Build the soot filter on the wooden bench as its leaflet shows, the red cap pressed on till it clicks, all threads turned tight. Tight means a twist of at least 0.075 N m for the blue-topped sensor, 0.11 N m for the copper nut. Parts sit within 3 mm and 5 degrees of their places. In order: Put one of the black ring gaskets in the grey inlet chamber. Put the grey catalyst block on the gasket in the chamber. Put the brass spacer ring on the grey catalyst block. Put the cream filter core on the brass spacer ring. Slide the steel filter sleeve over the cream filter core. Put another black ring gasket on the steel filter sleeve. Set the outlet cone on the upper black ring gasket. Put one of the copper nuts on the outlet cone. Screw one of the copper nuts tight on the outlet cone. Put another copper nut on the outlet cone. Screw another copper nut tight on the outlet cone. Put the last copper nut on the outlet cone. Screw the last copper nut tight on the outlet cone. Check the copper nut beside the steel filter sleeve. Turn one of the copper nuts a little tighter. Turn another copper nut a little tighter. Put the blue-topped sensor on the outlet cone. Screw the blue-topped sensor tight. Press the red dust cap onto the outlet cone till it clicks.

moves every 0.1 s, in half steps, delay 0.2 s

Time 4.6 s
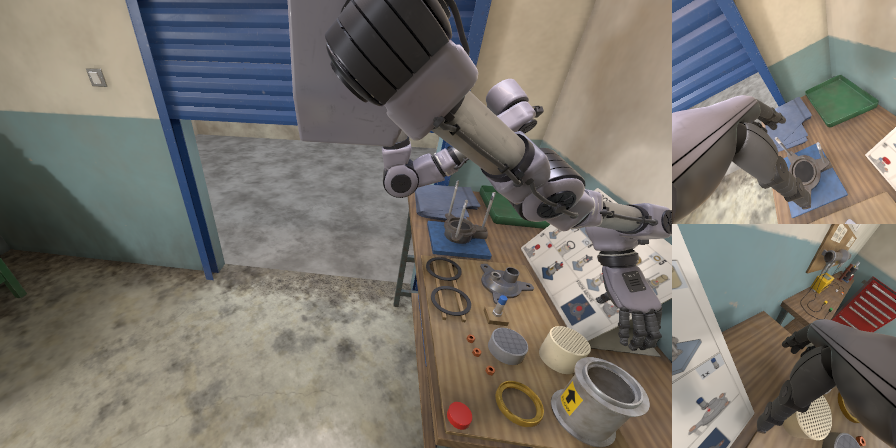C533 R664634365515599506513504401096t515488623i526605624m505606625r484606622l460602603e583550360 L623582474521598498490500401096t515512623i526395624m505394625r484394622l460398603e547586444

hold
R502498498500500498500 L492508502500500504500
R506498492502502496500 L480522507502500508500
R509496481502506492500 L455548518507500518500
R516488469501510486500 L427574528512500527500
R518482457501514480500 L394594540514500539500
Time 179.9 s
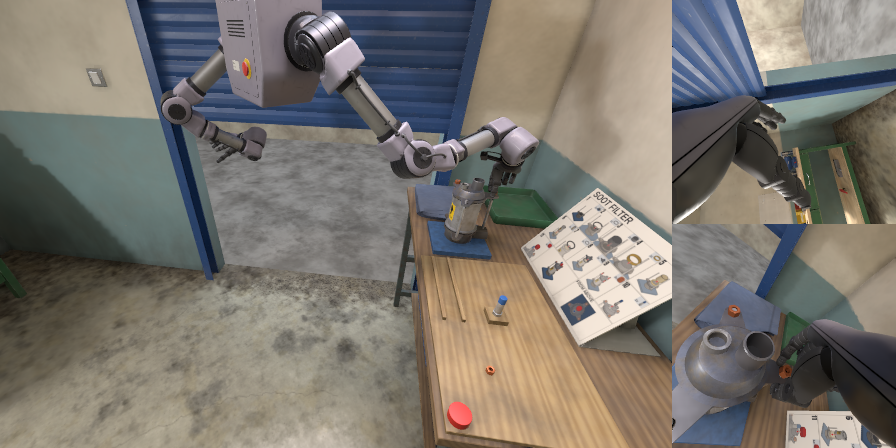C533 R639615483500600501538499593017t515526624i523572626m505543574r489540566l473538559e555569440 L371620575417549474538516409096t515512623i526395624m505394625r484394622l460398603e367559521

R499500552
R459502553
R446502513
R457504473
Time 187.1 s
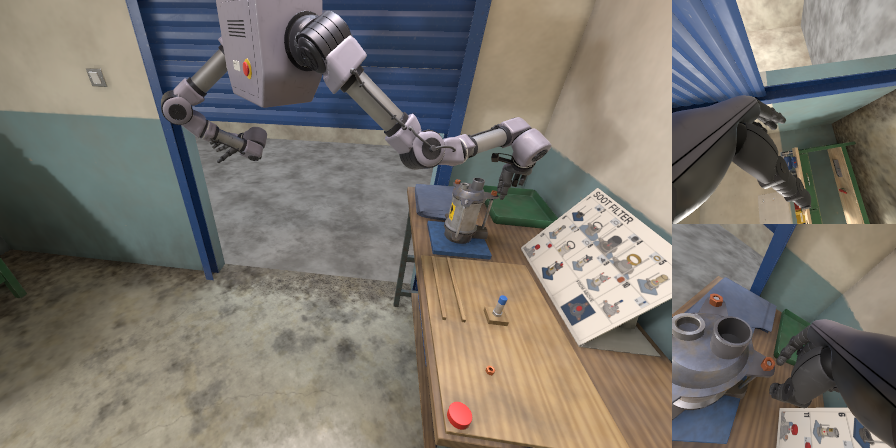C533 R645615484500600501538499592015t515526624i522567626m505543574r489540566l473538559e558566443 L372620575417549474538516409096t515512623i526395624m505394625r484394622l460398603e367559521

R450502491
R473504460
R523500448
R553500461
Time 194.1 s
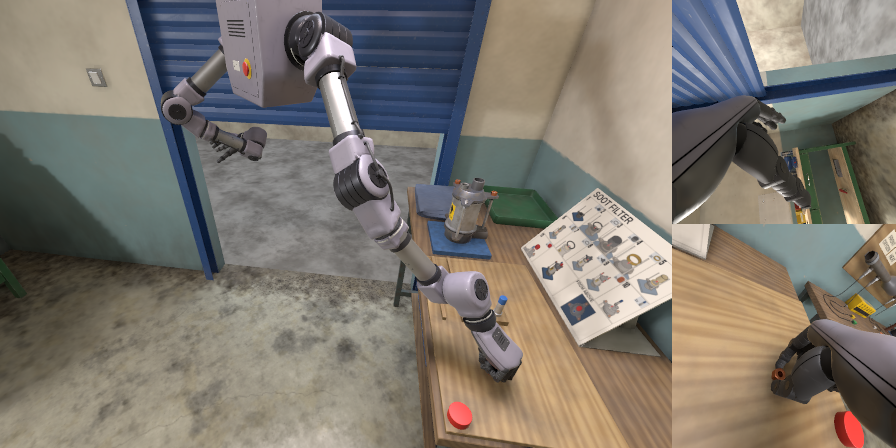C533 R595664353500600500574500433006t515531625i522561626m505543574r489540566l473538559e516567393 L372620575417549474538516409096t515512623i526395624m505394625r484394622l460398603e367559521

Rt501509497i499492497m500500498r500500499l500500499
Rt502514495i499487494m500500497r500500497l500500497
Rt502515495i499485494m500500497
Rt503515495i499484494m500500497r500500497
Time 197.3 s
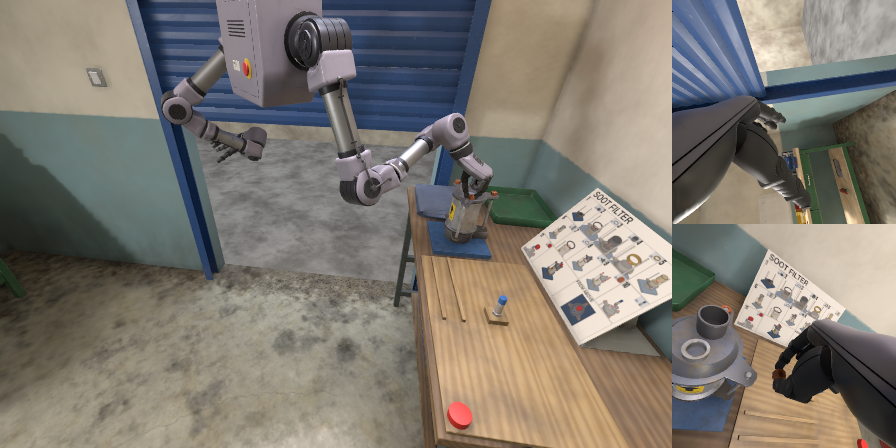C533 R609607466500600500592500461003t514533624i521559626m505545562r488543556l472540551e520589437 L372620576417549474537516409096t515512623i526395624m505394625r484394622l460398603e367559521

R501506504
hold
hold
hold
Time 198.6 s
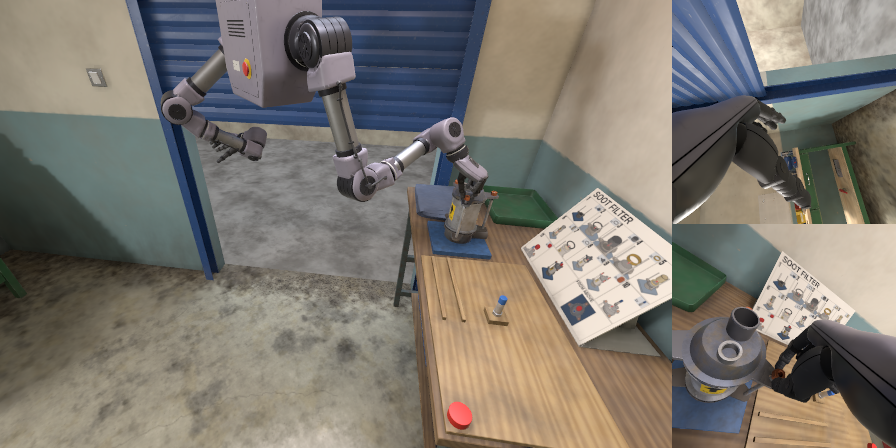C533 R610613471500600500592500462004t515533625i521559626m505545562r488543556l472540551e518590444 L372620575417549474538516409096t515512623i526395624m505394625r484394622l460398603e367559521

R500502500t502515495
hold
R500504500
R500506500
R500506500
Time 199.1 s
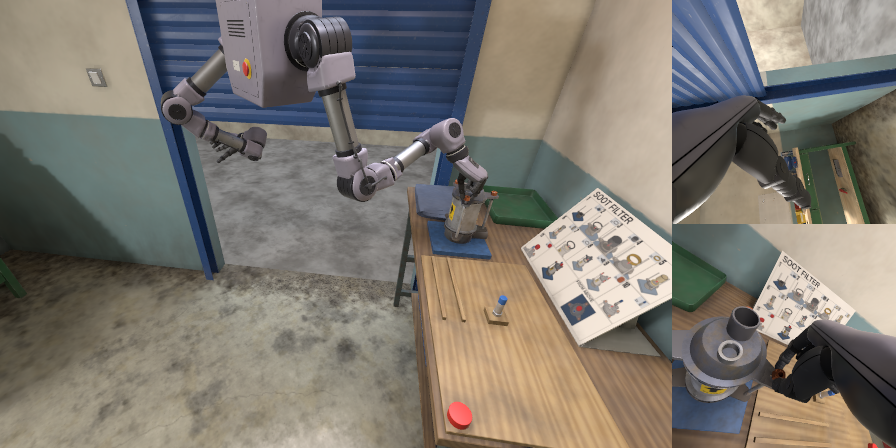C533 R610613471500600500592500462003t514533624i521559626m505545562r488543556l472540551e518590444 L372620575417549474538516409096t515512623i526395624m505394625r484394622l460398603e367559521

R500506500
hold
R500506500
R500508500499500503500
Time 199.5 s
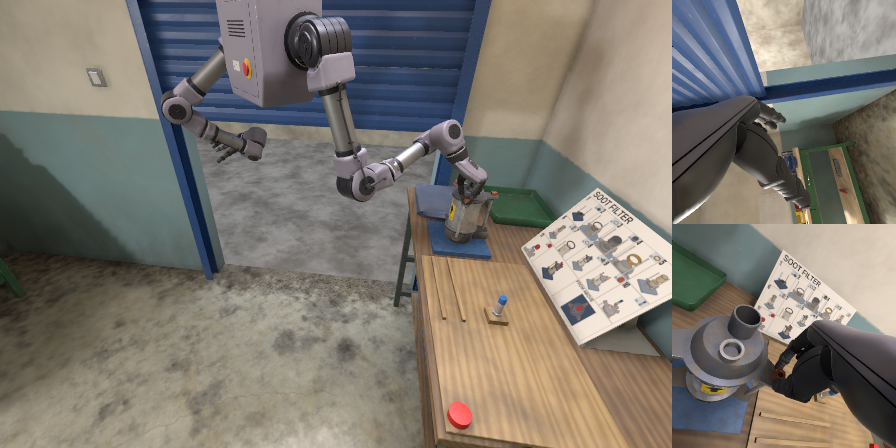C533 R610614471500600500592500462004t514533625i521558626m505545562r488543556l472540551e517591445 L372620575417549474538516409096t515512623i526395624m505394625r484394622l460398603e367559521

R500500500500500500500
R499498498500500500500
hold
hold
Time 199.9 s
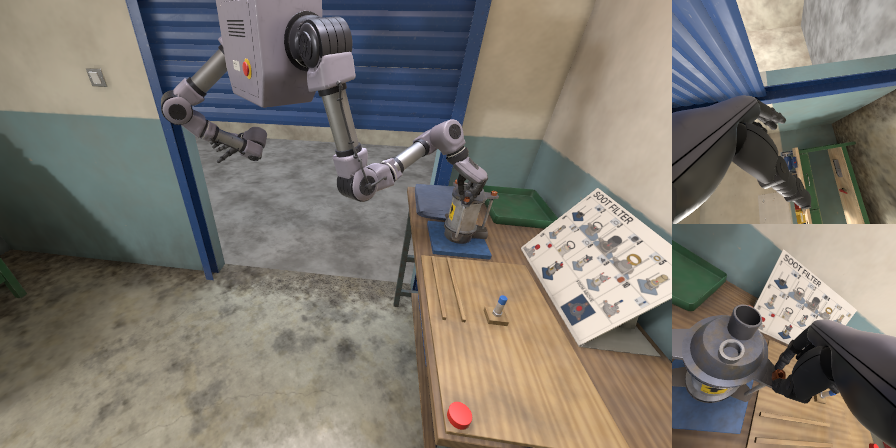C533 R610614471500600500592500462004t514533624i521558626m505545562r488543556l472540551e517591445 L372620575417549474538516409096t515512623i526395624m505394625r484394622l460398603e367559521

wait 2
Rt503513496i499488495
Rt501505499i499495499
Rt500499500i500501500
hold
Rt500499500
Rt500499500i500501500
Rt500498500i500502500
Rt501494500i501507500m500499503r500499502l500499502
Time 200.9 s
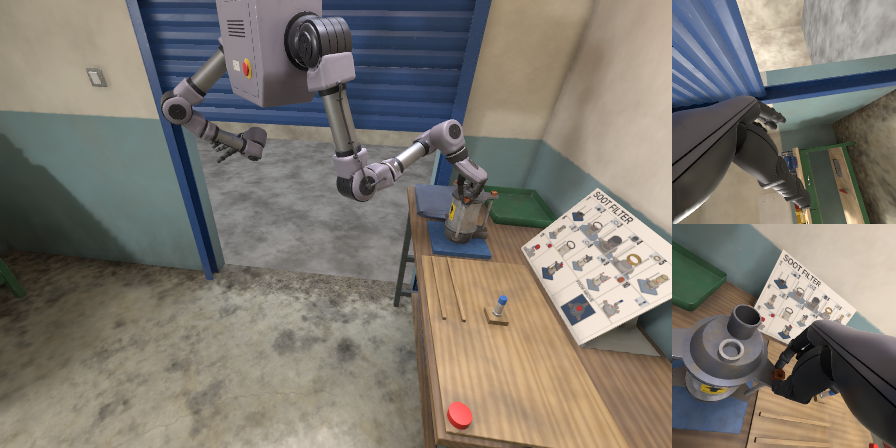C533 R610614471500600500592500461007t514530625i522561626m505545562r488543556l472540551e518591444 L372620575417549474538516409096t515512623i526395624m505394625r484394622l460398603e367559521

Rt501495500m500499507r500499505l501498505
Rt501497500m500499508r500499505l501497506
Rm500500506r500499506l500499505
Rm500500505r500499505l500500504
R499500503r500499504
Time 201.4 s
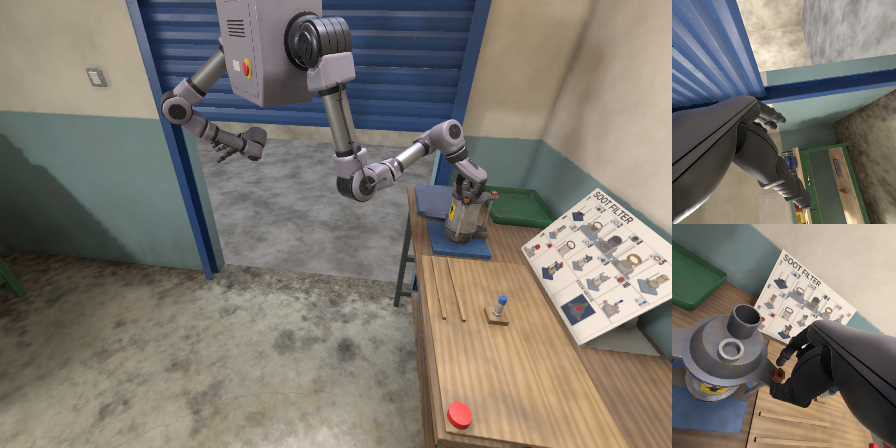C533 R610614471500600500592500461015t515525625i522567626m505543569r488541560l473538555e518591444 L372620575417549474538516409096t515512623i526395624m505394625r484394622l460398603e367559521

R493502515
R484504523501500502500m500500501r500500501
R475502495r500500501
R475500457
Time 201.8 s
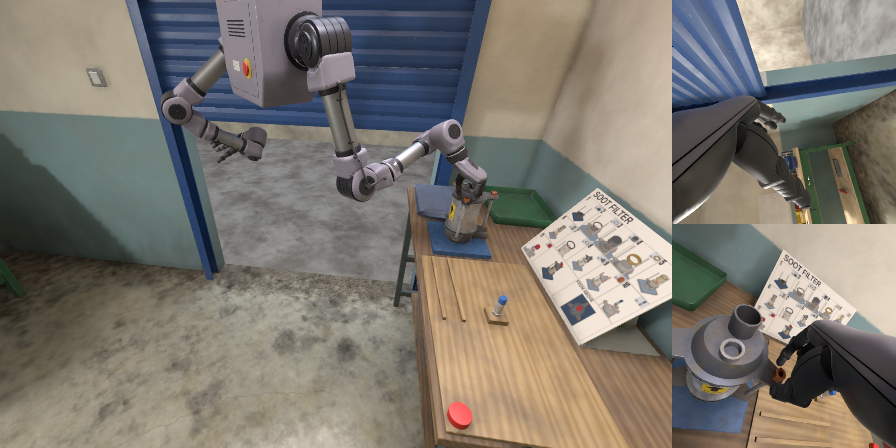C533 R609614472500600500592500462015t515525625i522567626m505543574r489540565l473538559e516591447 L372620575417549474538516409096t515512623i526395624m505394625r484394622l460398603e367559521

R504502446498500501500
R539502468i499493499
R557498519
R542498551i500499500
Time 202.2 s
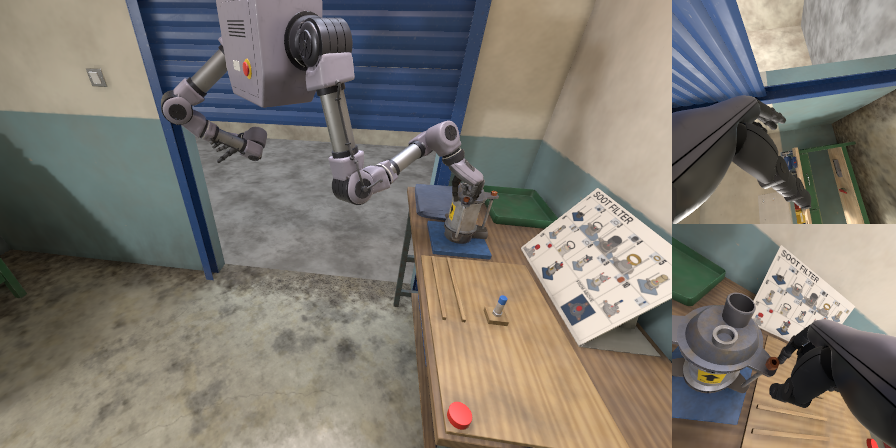C533 R608615466499600500592501462015t515525625i522568626m505543574r489540566l473538559e518590438 L371620575417549474538516409096t515512623i526395624m505394625r484394622l460398603e367559521

R495502552
R458500534t507508500i500501500
R445500484t503505499
R458502446
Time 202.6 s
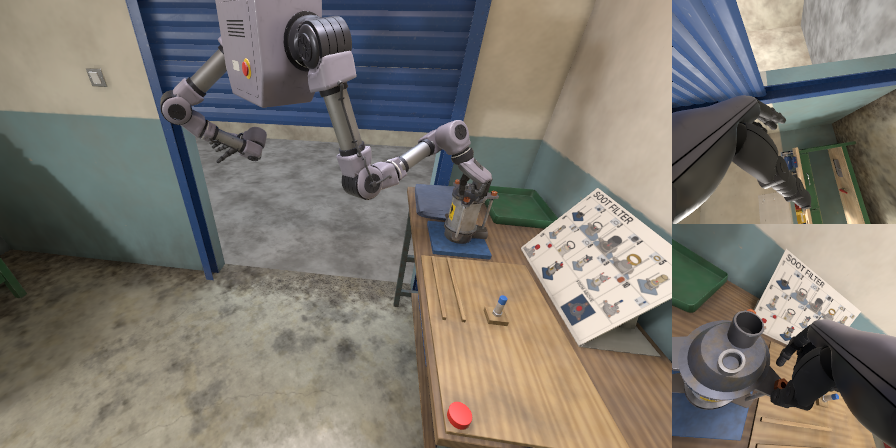C533 R613615473499600500592501462018t513522625i522566626m505543574r489540566l473538559e521590447 L372620575417549474538516409096t515512623i526395624m505394625r484394622l460398603e367559521

R504500446t500500499
R540502470t499499500i499493498
R557498519i500498499
R541498552
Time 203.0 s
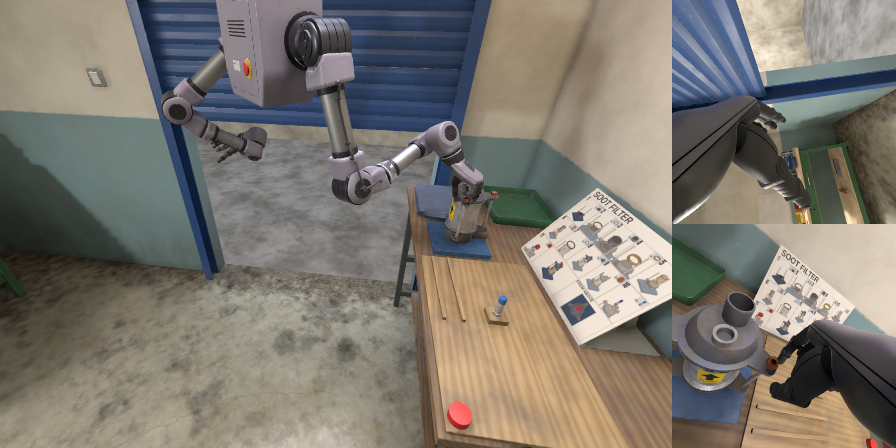C533 R606615467499600500592501462014t516527624i522569626m505543574r489540566l473538559e515591439 L372620575417549474538516409096t515512623i526395624m505394625r484394622l460398603e367559521

R495500552
R459498533t508507500
R445500484t504505500
R458502449t501502500
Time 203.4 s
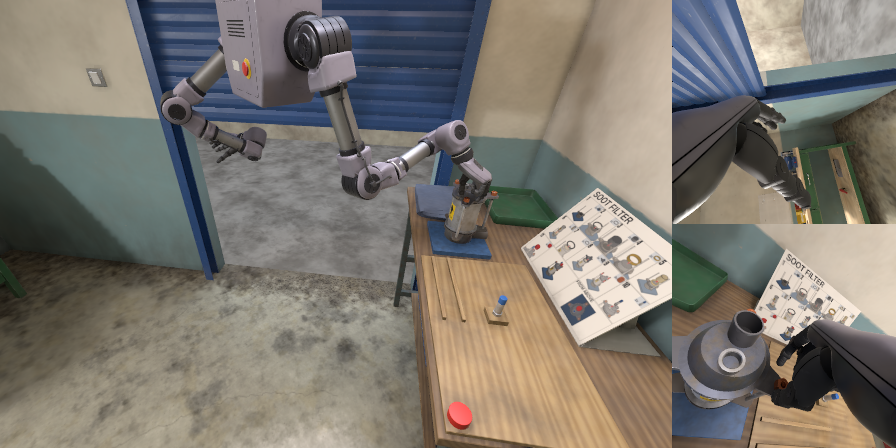C533 R612614474499600500592501462016t513524624i522567625m505543574r489540566l473538559e518591448 L372620575417549474538516409096t515512623i526395624m505394625r484394622l460398603e367559521

R503502447i500499500
R540502470t499499500i499493499
R556498518i500498500
R543498553
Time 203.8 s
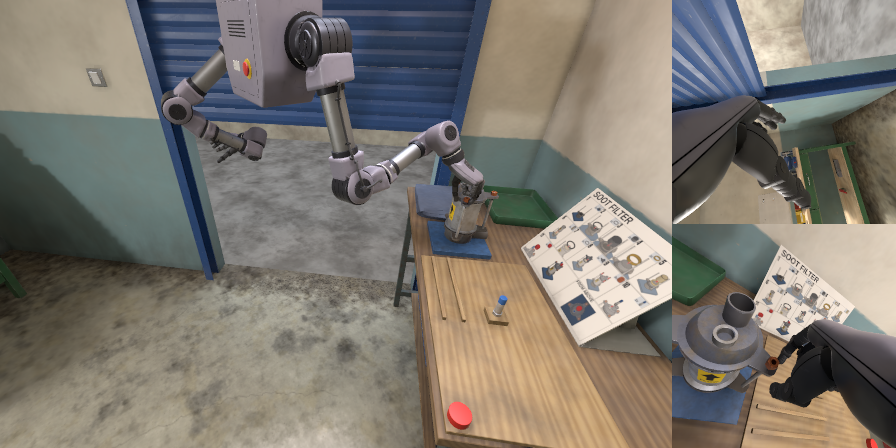C533 R608615466499600500592501462014t515526624i522568625m505543574r489540566l473538559e518590438 L372620575417549474538516409096t515512623i526395624m505394625r484394622l460398603e367559521

R496502554
R458500534t508507500
R445500484
R457502447t501502500
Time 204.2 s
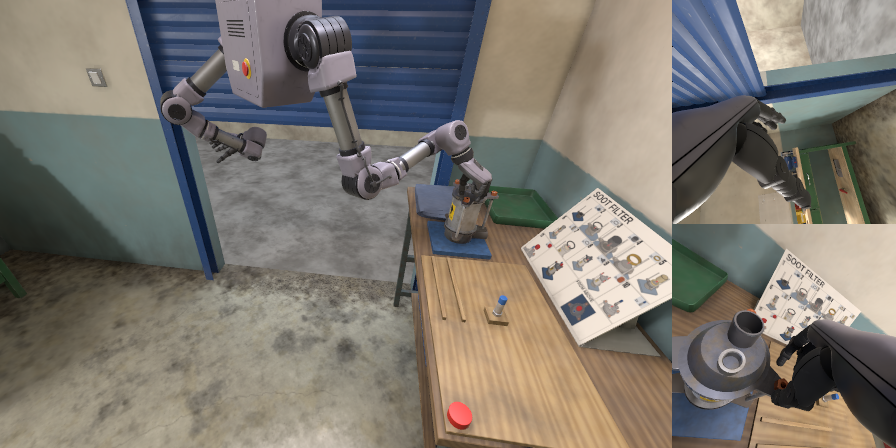C533 R613615473499600500592501462018t512521625i522567625m505543574r489540566l473538559e521590447 L372620575417549474538516409096t515512623i526395624m505394625r484394622l460398603e367559521

R504500446i500499500
R541502467i499493499
R557498519
R542498554t500499500
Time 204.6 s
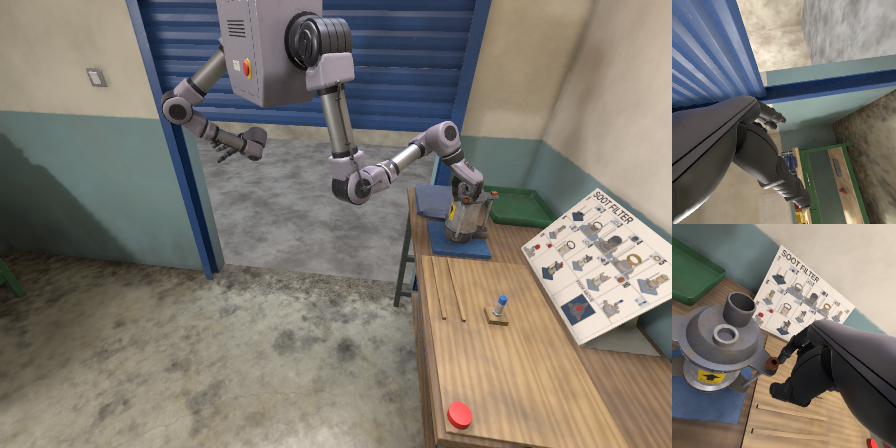C533 R606615467499600500592501462015t515526625i522569626m505543574r489540566l473538559e515591439 L372620575417549474538516409096t515512623i526395624m505394625r484394622l460398603e367559521

R494502555i500501500
R459498533t508507499i500501500
R445500484
R458502446t500501500
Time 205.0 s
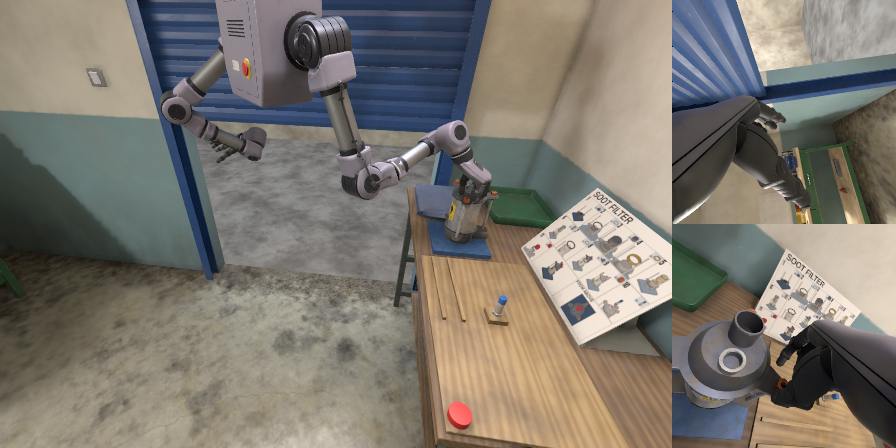C533 R612615474499600500592501462017t514523625i522567626m505543574r489540566l473538559e518591448 L372620575417549474538516409096t515512623i526395624m505394625r484394622l460398603e367559521

R504500446i500499500
R540502470i499493499
R555500520
R541498552i500499500
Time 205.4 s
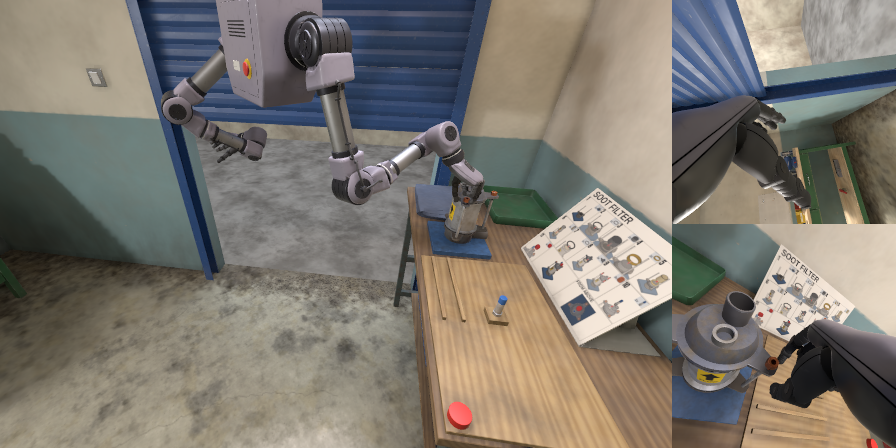C533 R608615466499600500592501462015t515526624i522568626m505543574r489540566l473538559e518590438 L372620575417549474538516409096t515512623i526395624m505394625r484394622l460398603e367559521

R495500552
R459498533t508507499
R445500484
R458502449t501501500
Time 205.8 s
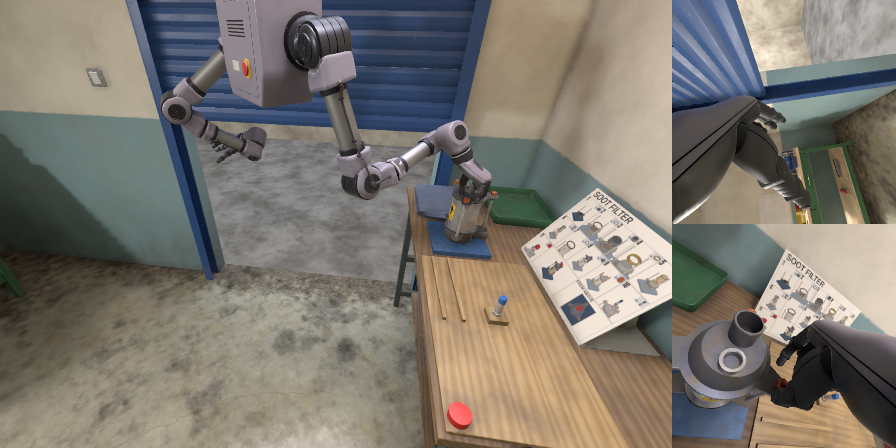C533 R613615473499600500592501462018t513522625i522567626m505543574r489540566l473538559e520590447 L372620575417549474538516409096t515512623i526395624m505394625r484394622l460398603e367559521

R504502446t499500500
R541502467
R554498519
R542498554
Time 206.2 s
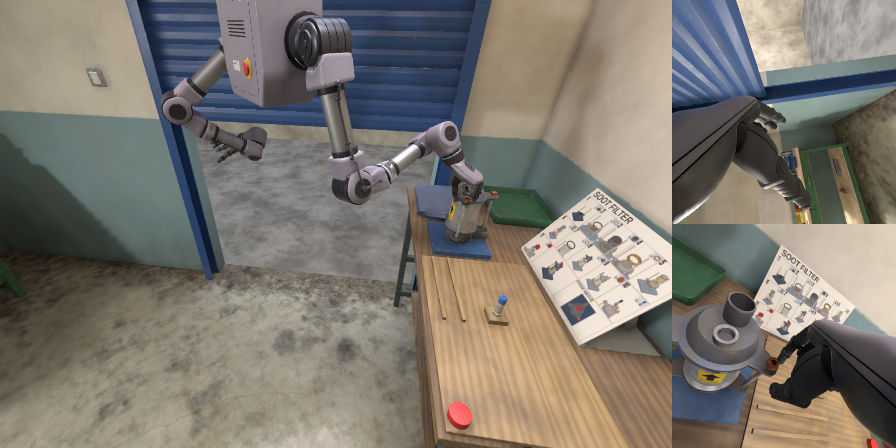C533 R608615466499600500592501462014t515526624i522568626m505543574r489540566l473538559e518590438 L372620575417549474538516409096t515512623i526395624m505394625r484394622l460398603e367559521

R495502552
R461500534t508506500
R445500484t504505500
R459502448t501501500
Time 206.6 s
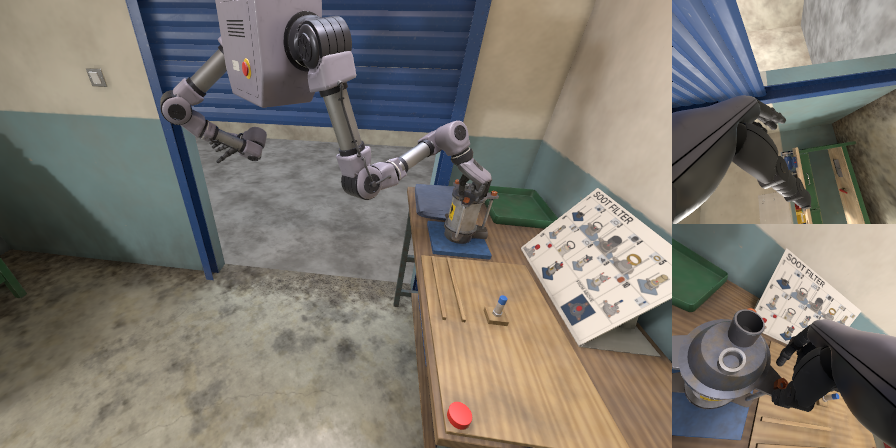C533 R612615474499600500592501462016t514524624i522567626m505543574r489540566l473538559e518591448 L372620576417549474538516409096t515512623i526395624m505394625r484394622l460398603e367559521

R504500446
R540502470
R555498520
R541498552
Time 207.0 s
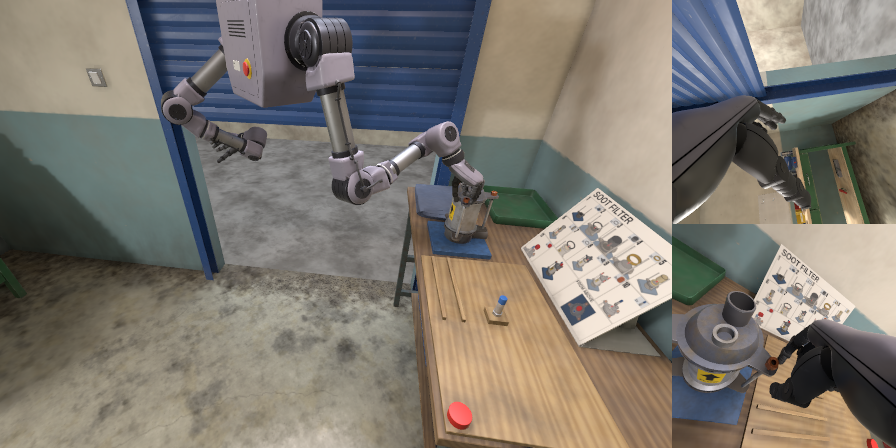C533 R607615467499600500592501462015t516526624i522568626m505543574r489540566l473538559e515591439 L372620575417549474538516409096t515512623i526395624m505394625r484394622l460398603e367559521

R495500552
R459498533t508507500
R445500484t503505500
R457502447t500501500
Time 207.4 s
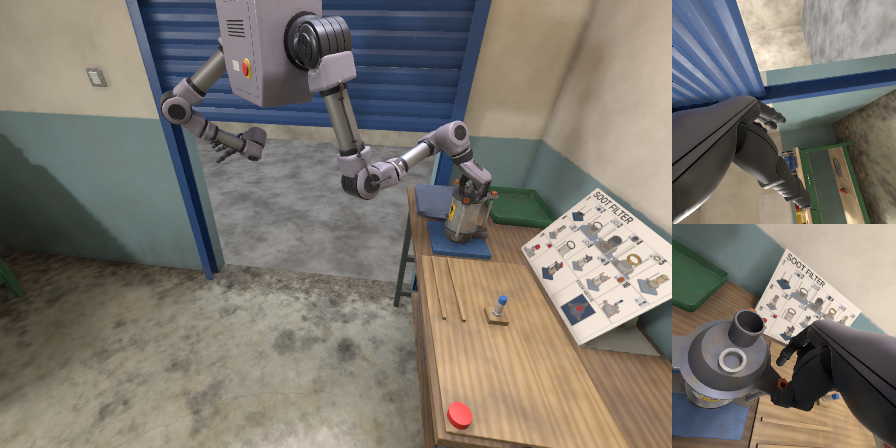C533 R613615473499600500592501462018t513522625i522567626m505543574r489540566l473538559e520590447 L372620575417549474538516409096t515512623i526395624m505394625r484394622l460398603e367559521

R504500446
R542502469
R557500519
R541498552
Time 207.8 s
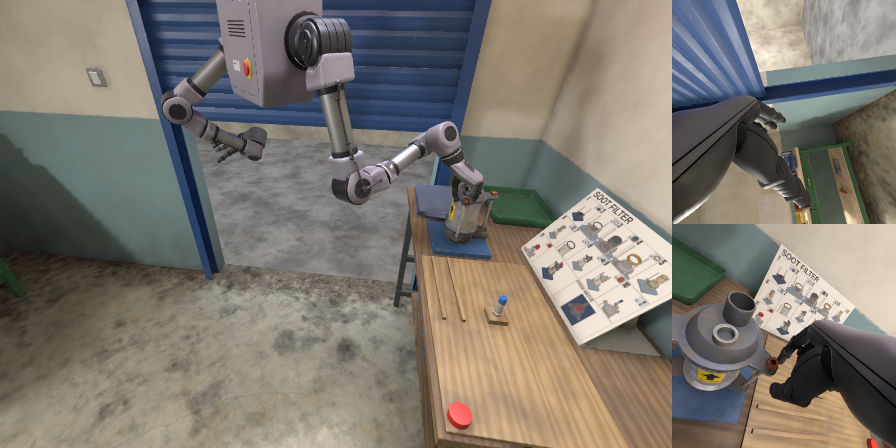C533 R607615467499600500592501462015t515526624i522568626m505543574r489540566l473538559e515591439 L372620575417549474538516409096t515512623i526395624m505394625r484394622l460398603e367559521

R492500552
R459500533t508507500
R447502486
R459502448t501501500
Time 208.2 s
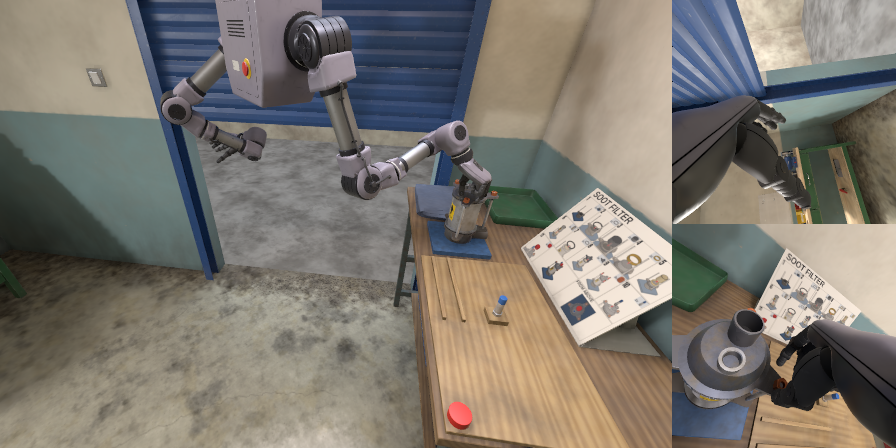C533 R613615473499600500592501462018t512522625i522567626m505543574r489540566l473538559e520590447 L372620575417549474538516409096t515512623i526395624m505394625r484394622l460398603e367559521

R505500448
R540502466
R545498491
hold
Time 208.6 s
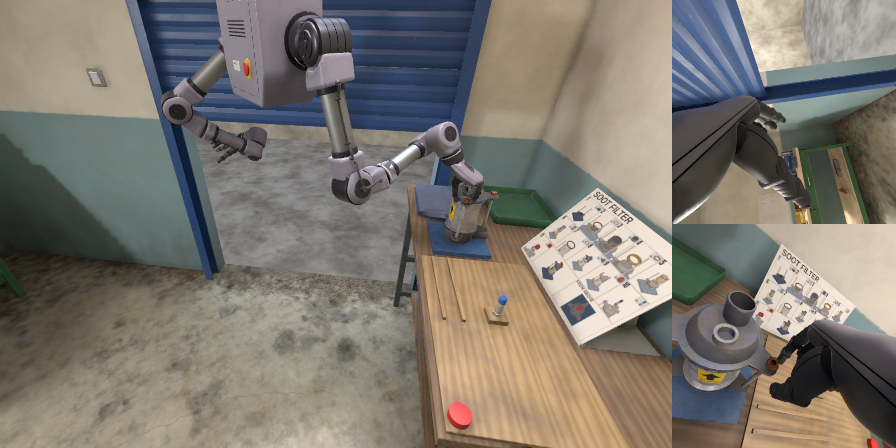C533 R608616466499600500592501462014t515526625i522567626m505543574r489540566l473538559e517590438 L372620575417549474538516409096t515512623i526395624m505394625r484394622l460398603e367559521

hold
hold
R514500531
R520500557
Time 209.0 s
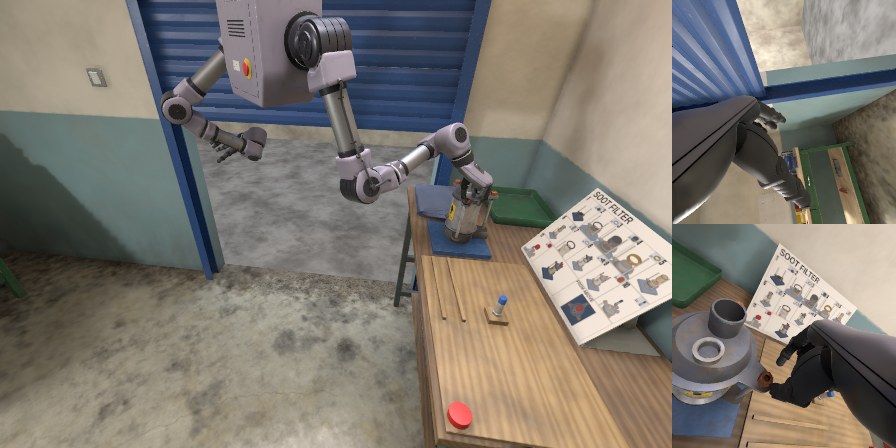C533 R612615466499600500592501462014t515526625i522567626m505543574r489540566l473538559e520589438 L372620575417549474538516409096t515512623i526395624m505394625r484394622l460398603e367559521

R491500557t501501500
R459498528t507507500
R445502477
R461502447t500501500
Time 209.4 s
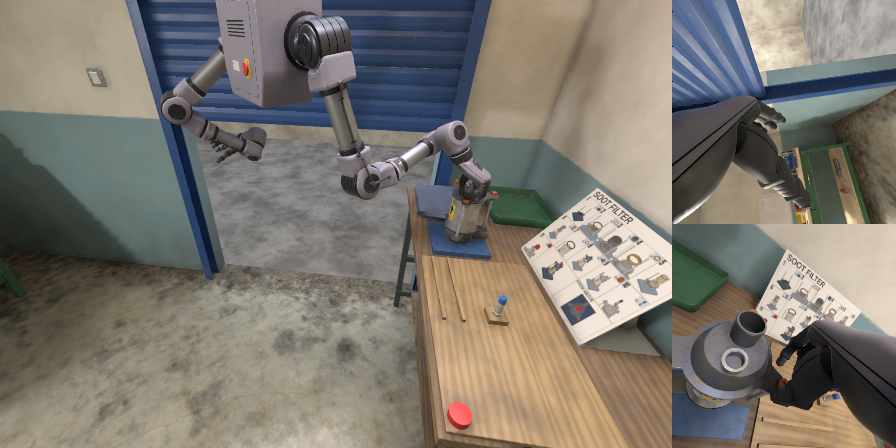C533 R613615474499600500592501462017t513523625i522567626m505543574r489540566l473538559e520590448 L372620575417549474538516409096t515512623i526395624m505394625r484394622l460398603e367559521

R508502448i500497499
R542502473i499493499
R555498523
R539498553i500501500
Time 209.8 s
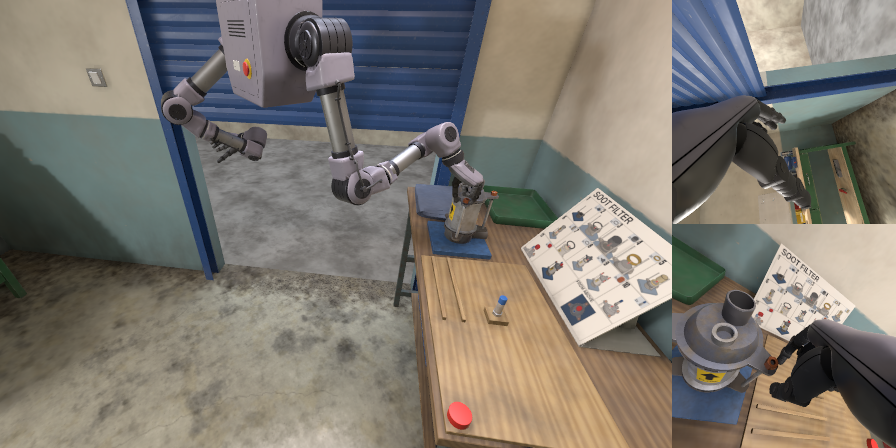C533 R607616466499600500592501462014t515526625i522568626m505543574r489540566l473538559e515591439 L372620575417549474538516409096t515512623i526395624m505394625r484394622l460398603e367559521

R492500552i500501500
R458498531t508506499
R448500480
R461502447t501501500
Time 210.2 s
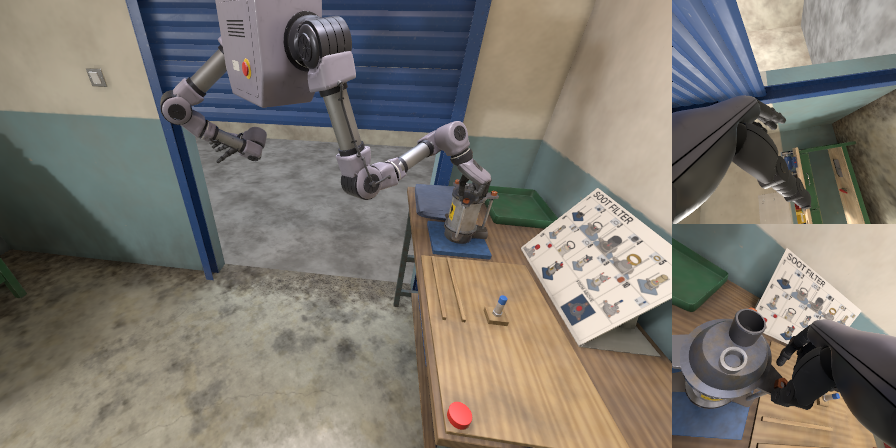C533 R612615474499600500592501462016t514524625i522567626m505543574r489540566l473538559e518591448 L372620575417549474538516409096t515512623i526395624m505394625r484394622l460398603e367559521

R507502447
R544502475t499500500i499493499
R555498523i500498500
R537498554
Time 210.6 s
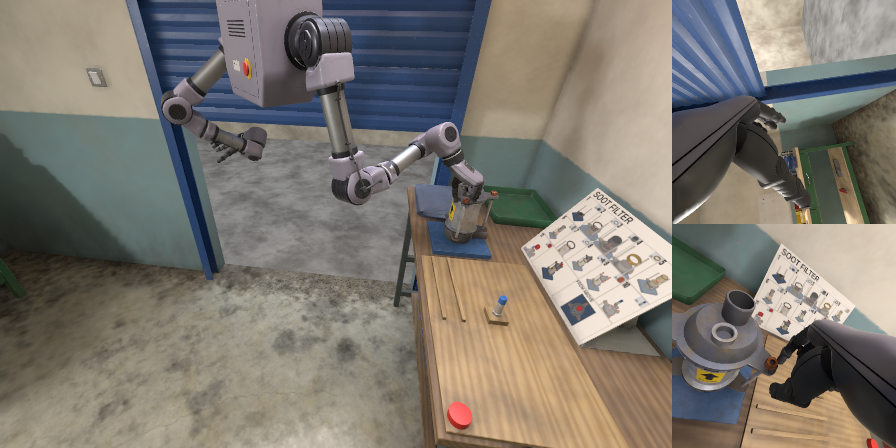C533 R608616466499600500592501462015t516526625i522568626m505543574r489540566l473538559e518590438 L372620575417549474538516409096t515512623i526395624m505394625r484394622l460398603e367559521

R489502551
R458498531t508507500
R446500479
R463502446t501501500
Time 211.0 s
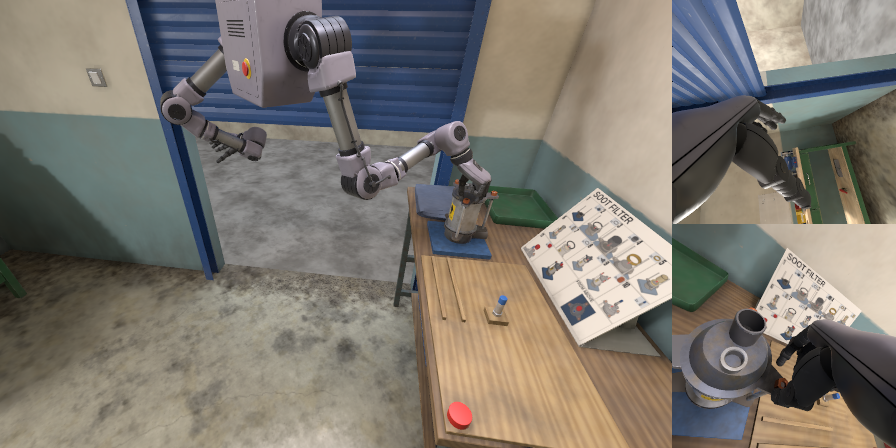C533 R612615474499600500592501462016t514524624i522567626m505543574r489540566l473538559e517591448 L372620576417549474538516409096t515512623i526395624m505394625r484394622l460398603e367559521

R507502447
R544502475t499499500i499493498
R557498524i500499499
R537498554
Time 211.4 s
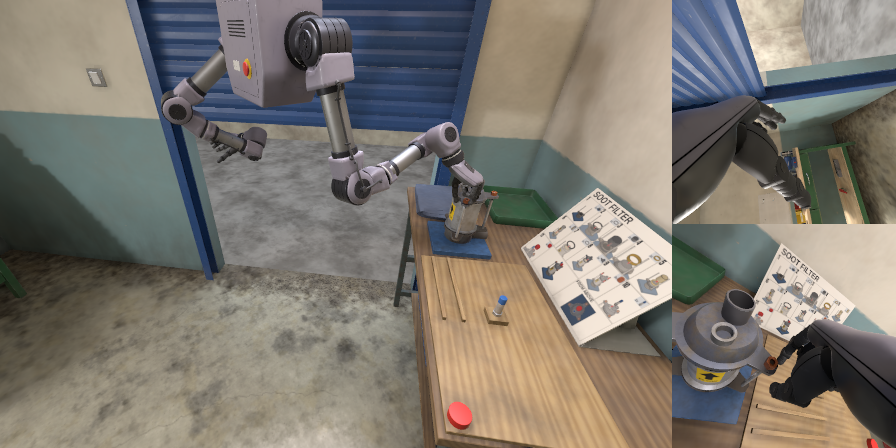C533 R608616466499600500592501462014t516526624i522567626m505543574r489540566l473538559e518590438 L371620575417549474538516409096t515512623i526395624m505394625r484394622l460398603e367559521

R489502551
R457498529t508507500
R446500479
R462502448t501501500
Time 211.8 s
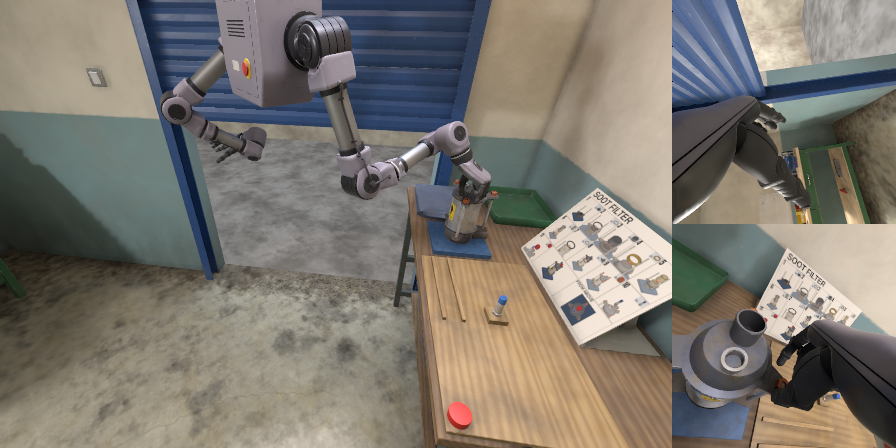C533 R612616474499600500592501462016t514524625i522567625m505543574r489540566l473538559e517591448 L372620576417549474538516409096t515512623i526395624m505394625r484394622l460398603e367559521

R508502448
R544502475t499500500i499493500
R555498523i500498500
R536498553
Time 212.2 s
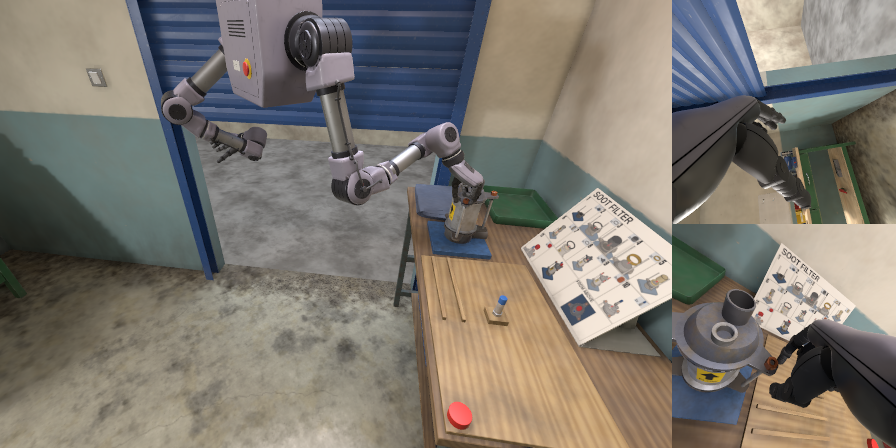C533 R607616466499600500592501462015t516526625i522568625m505543574r489540566l473538559e515591439 L372620575417549474538516409096t515512623i526395624m505394625r484394622l460398603e367559521

R490500553i500501500
R458498531t508507499i500501500
R448502480t504504499
R460502445t501501500
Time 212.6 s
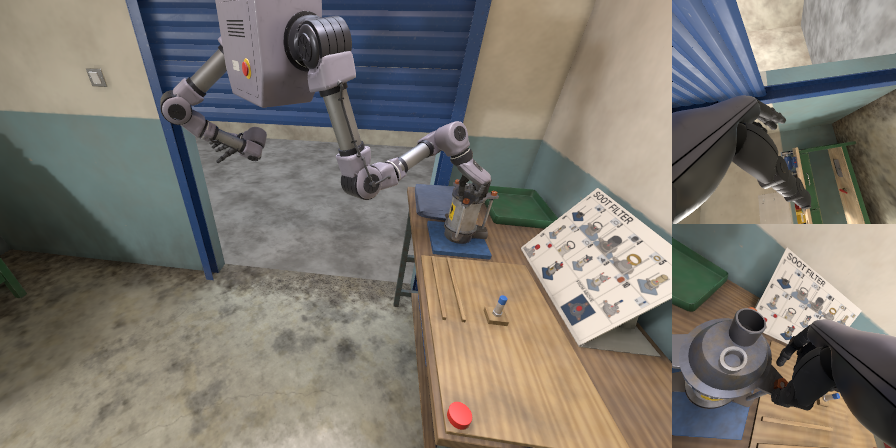C533 R612615474499600500592501462016t514524625i522567626m505543574r489540566l473538559e518591448 L372620575417549474538516409096t515512623i526395624m505394625r484394622l460398603e367559521

R507500447
R542502473i499493499
R556500525i500498500
R537498554
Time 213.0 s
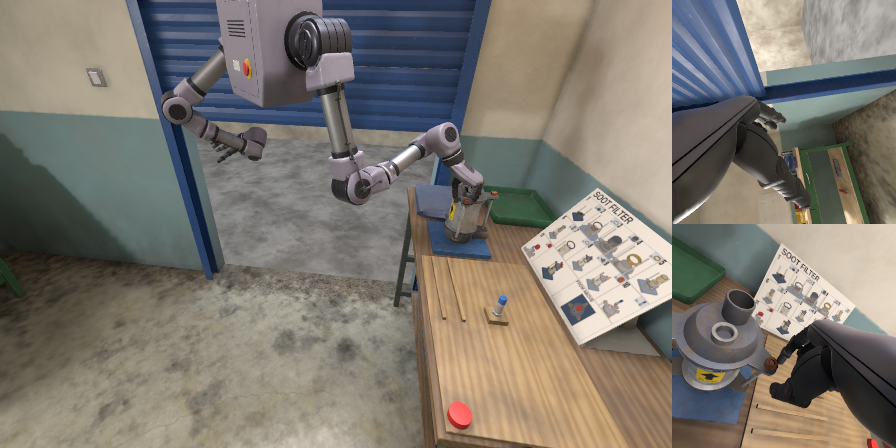C533 R608616466499600500592501462014t515526624i522568626m505543574r489540566l473538559e518590438 L372620575417549474538516409096t515512623i526395624m505394625r484394622l460398603e367559521

R490500553
R457498529t508507500
R446502479
R463502446t500501500
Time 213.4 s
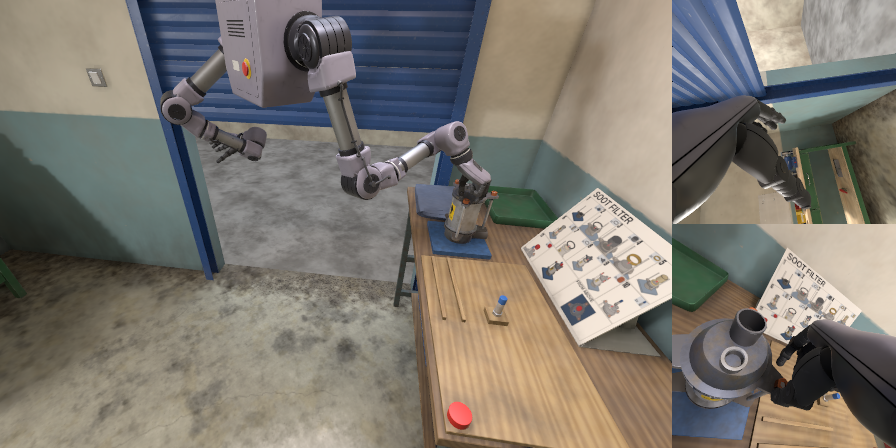C533 R612616474499600500592501462016t514524625i522567626m505543574r489540566l473538559e517591448 L372620576417549474538516409096t515512623i526395624m505394625r484394622l460398603e367559521

R508502448
R544502475i499493499
R555498523i500499500
R536498553
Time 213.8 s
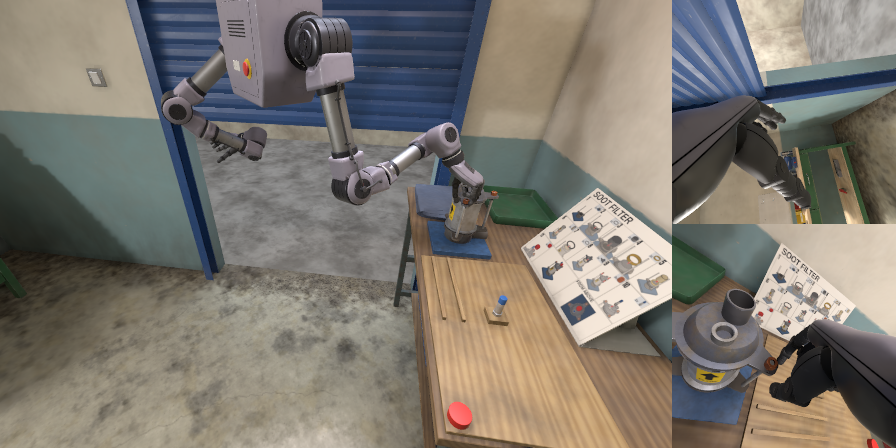C533 R608616466499600500592501462014t515526625i522567626m505543574r489540566l473538559e518590438 L372620575417549474538516409096t515512623i526395624m505394625r484394622l460398603e367559521

R489500551
R457498529t508507500
R448500480t503504499
R461502447t501501500
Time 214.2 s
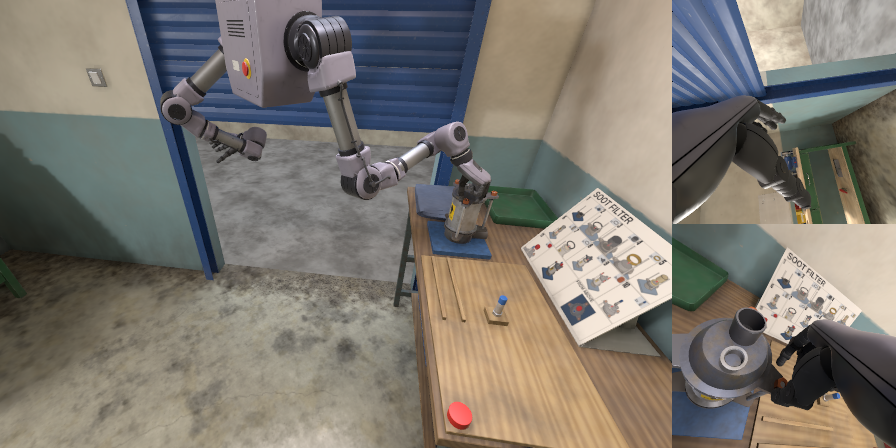C533 R612616474499600500592501462016t514524625i522567626m505543574r489540566l473538559e517591448 L372620576417549474538516409096t515512623i526395624m505394625r484394622l460398603e367559521

R508502448i500498499
R542504473t499499500i499492498
R556500522i500498500
R537496550
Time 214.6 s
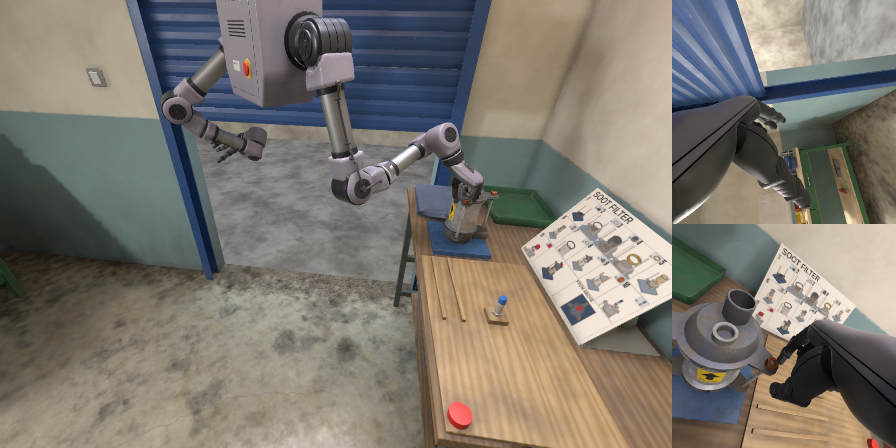C533 R608616466499600500592501462014t516526625i522568626m505543574r489540566l473538559e518590439 L371620575417549474538516409096t515512623i526395624m505394625r484394622l460398603e367559521

R498500536t503502500i500501500
R474498508t510505500
R475498488t508507500
Rt502502500
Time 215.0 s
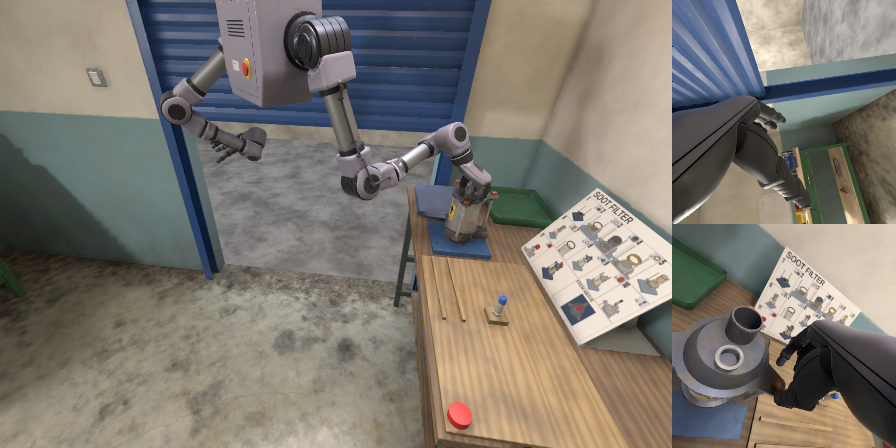C533 R613616472499600500592501462017t513523625i522567626m505543574r489540566l473538559e519590445 L372620575417549474538516409096t515512623i526395624m505394625r484394622l460398603e367559521

Rt499500500
hold
R499498498
R499488498
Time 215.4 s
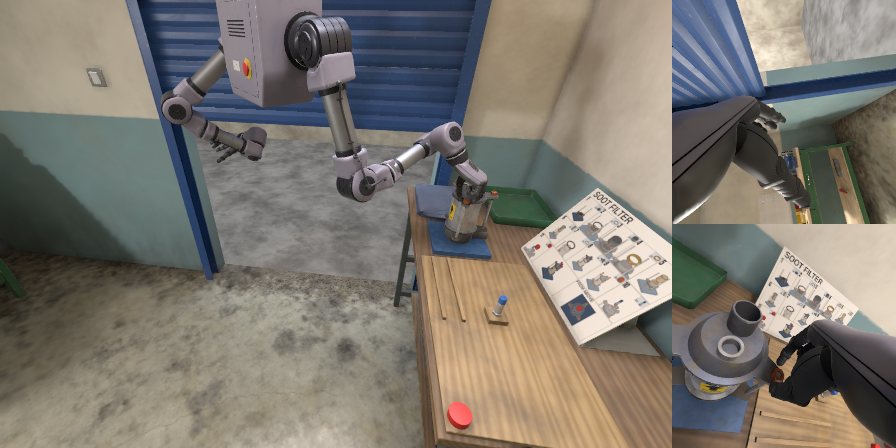C533 R610616470499600500592501462013t516527625i522567625m505543574r489540566l473538559e518590444 L372620575417549474538516409096t515512623i526395624m505394625r484394622l460398603e367559521

R500474500
R501470502
R501472502
R500484500
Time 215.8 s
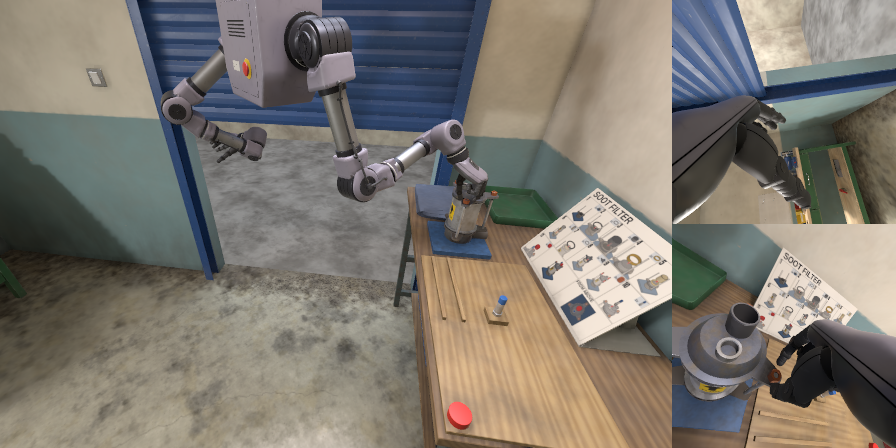C533 R610612470499600500592501462014t515526624i522567625m505543574r489540566l473538559e519590444 L372620575417549474538516409096t515512623i526395624m505394625r484394622l460398603e367559521

hold
hold
hold
Rt500499500i500502501m500500501
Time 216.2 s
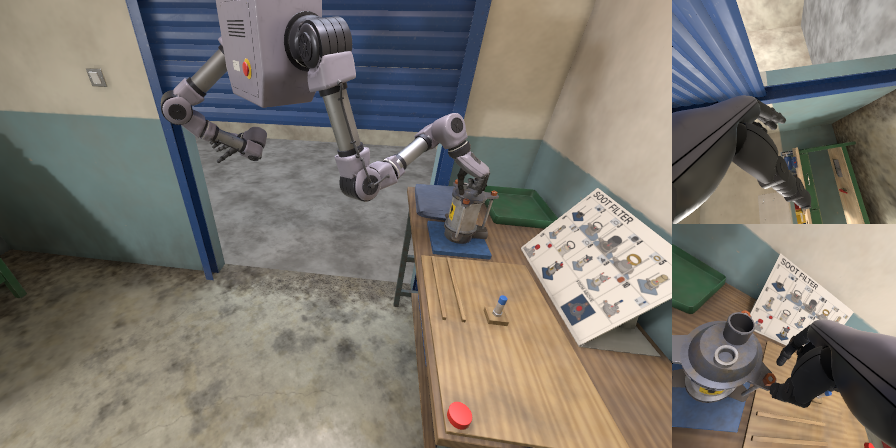C533 R610610470499600500592501462014t515526624i522567625m505543574r489540566l473538559e520590444 L372620575417549474538516409096t515512623i526395624m505394625r484394622l460398603e367559521

Rt500491502i501511503m500501512
Rt500478502i502523502m500515535
Rt500468499i503532498m500537546
Rt500471497m500557536
Ri502515497m500547516
